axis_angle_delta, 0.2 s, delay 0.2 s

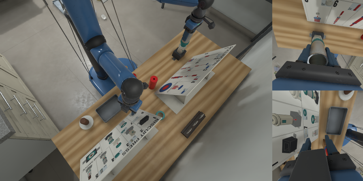R 369 -468 184, -6 -10 -99, -97 25 3, 50. L 554 70 195, 0 0 -100, -51 -86 0, 48. Base. Camera 445 -614 842, -10 35 -93, 95 32 2

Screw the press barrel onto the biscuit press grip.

right position: -10.4 -6.0 -3.3; rotation: -0.29 0.20 -0.93 22.5
left position: 0.0 0.0 0.0; gripper: 4.0
base: 0.0 0.0 0.0
